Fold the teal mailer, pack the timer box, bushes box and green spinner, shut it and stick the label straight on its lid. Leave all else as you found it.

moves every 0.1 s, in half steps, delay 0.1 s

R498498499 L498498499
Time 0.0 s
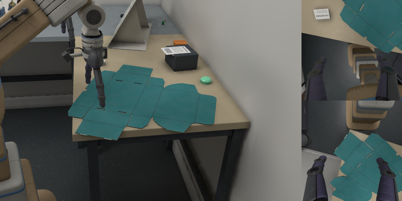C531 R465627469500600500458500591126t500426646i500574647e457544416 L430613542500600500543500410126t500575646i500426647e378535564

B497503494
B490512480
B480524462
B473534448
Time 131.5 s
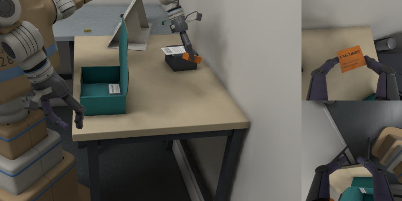C531 R458623419535593508410531531026t500479646i500521647e385554388 L544625533539586466496465407057t500537646i500463647e480563597

L496494431493516499500
L496494460495510498500
L495496485497504499500
hold
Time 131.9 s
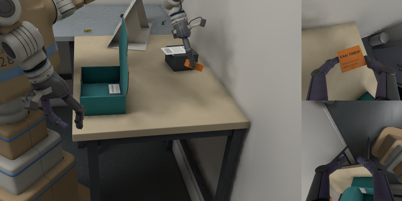C531 R458623419535593509410531531026t500479646i500521647e385554388 L544624518534584458485461409057t500537646i500463647e483563589

hold
hold
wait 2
L500498500
hold
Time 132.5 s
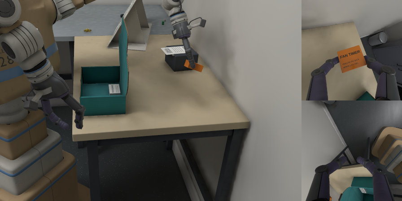C531 R458623419535593509410531531026t500479646i500521647e385554388 L544624517534584457484460410057t500537646i500463647e483563589

L498498501
hold
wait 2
B499499505
B495497516
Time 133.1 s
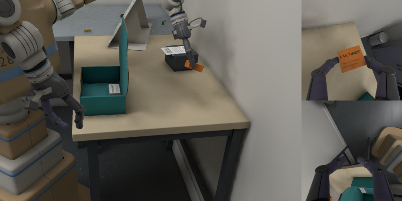C531 R458623419535593509410531531026t500479646i500521647e385554388 L544625517534584457484460410057t500537646i500463647e483563589

B491494530
B488492542
B485490553
B482487563
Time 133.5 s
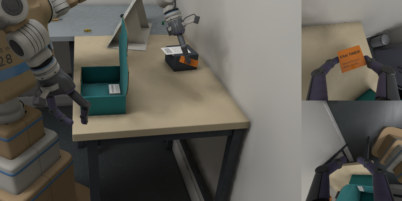C531 R461623425534593511408531524026t500479646i500521647e390554389 L539624530537584460491460409057t500537646i500463647e473563596

B481486569
B479485575
B478484577
B478483579
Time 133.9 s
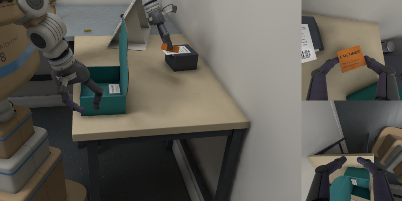C531 R466623441531593518405530505026t500479646i500521647e404554392 L522624560545584468510460409057t500537646i500463647e444563612

B479484578
B480485573
B481486569
B483488561
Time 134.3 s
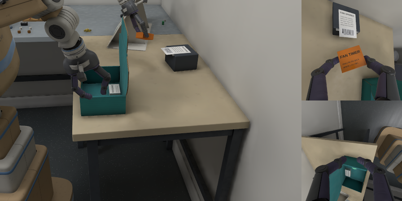C531 R467623461526593524406530484026t500479646i500521647e418554399 L496624589551584479530460413057t500537646i500463647e408563622

B485490551
B488492539
B492495527
B497498514
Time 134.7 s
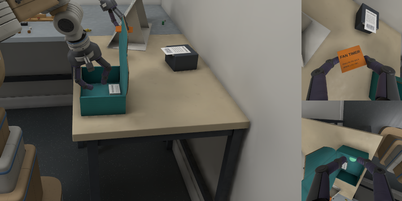C531 R466623473523593527409530471026t500479646i500521647e427554405 L476625604553584486542460418057t500537646i500463647e383563624

hold
hold
hold
hold
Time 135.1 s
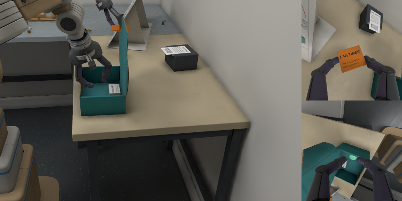C531 R466623476521594528410530468026t500479646i500521647e428554407 L471625607553584488545460420057t500537646i500463647e379563624

L491498486503502503500
L487500468505504505500
L479504443510506509500
L469506425514508512500
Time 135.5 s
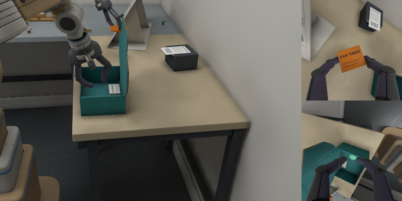C531 R466623476522593528410531468026t500479646i500521647e428554407 L470625604552585489544462419057t500537646i500463647e380562623

L464508409517510514500
L462508402517512514500
L460510400517512516500
L458510399517512516500
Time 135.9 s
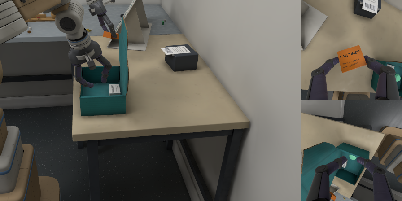C531 R466623476522593528410531468026t500479646i500521647e428554407 L464627590545589495542474413057t500537646i500463647e386557616

L458510399517512516500e550470420
L460510402519512517500e548472411
L466510403517512516500e548478403
R498498500 L470508402515512514500e540478394
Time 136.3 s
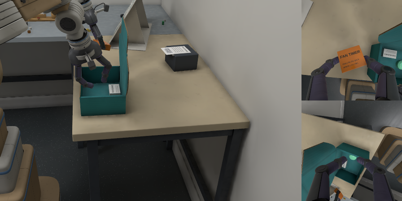C531 R466623476522593528410530468026t500479646i500521647e428554407 L455630567533594504535492407057t500537646i500463647e395551601

L483506399511518505500e526478401
L497504401506524493500e517488420
L509502403502526484500
L517500403500528482500
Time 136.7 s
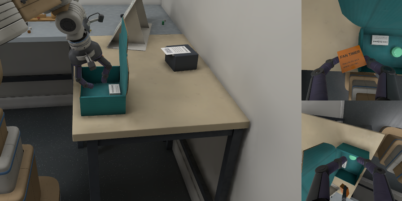C531 R466623476522593528410531468026t500479646i500521647e428554407 L452632546530595509524502403057t500537646i500463647e401546581

L521500406500528482500
L521498414498526483500
L515498438499520487500
L507506461498512489500
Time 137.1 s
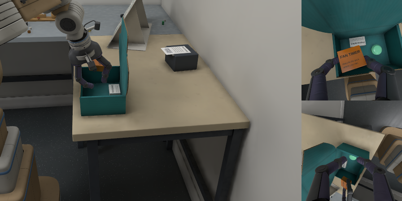C531 R466623476522593528410531468026t500479646i500521647e428554407 L457633526543590502505500400057t500537646i500463647e404547569

L502540482499506494500
L499578496
L500590502
L498580501
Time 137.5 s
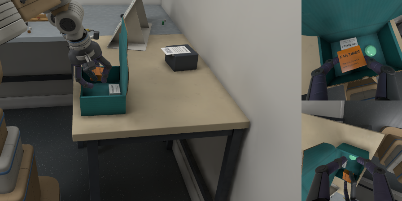C531 R466623476522593529410531468026t500479646i500521647e428554407 L458641520547588500499501400057t500537646i500463647e407553564

L496554501
L496534501
L497514503
hold
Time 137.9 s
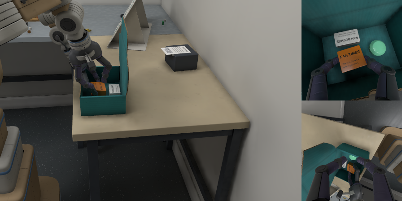C531 R466623476522593529410531468026t500479646i500521647e428554407 L458654520547588500499501400057t500537646i500463647e412561563

hold
hold
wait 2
L497498503
L497498505
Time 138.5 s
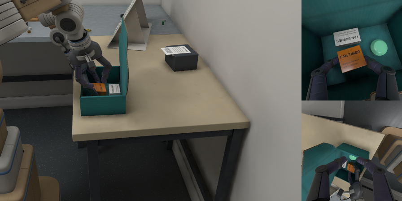C531 R466623476522593529410531468026t500479646i500521647e428554407 L458655521547588500499500400057t500537646i500463647e412562563

hold
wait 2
Lt500493499i500510499
Lt500499500i500501500
Lt500502500i500498500
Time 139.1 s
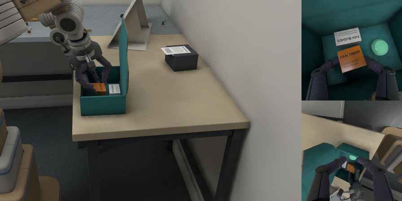C531 R466623476522593529410531468026t500479646i500521647e428554407 L458655521547588500499500400058t500537646i500463647e412562563

Lt500504500i500497500
Lt500507500i500494500
hold
hold
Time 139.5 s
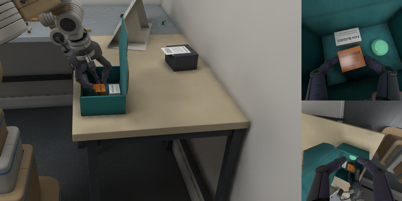C531 R466623476522593529410531468026t500479646i500521647e428554407 L458655521547588500499500400068t500543646i500458647e412562563

Lt500501500i500499500
L498490501
L498474501
L498452501
L498430501
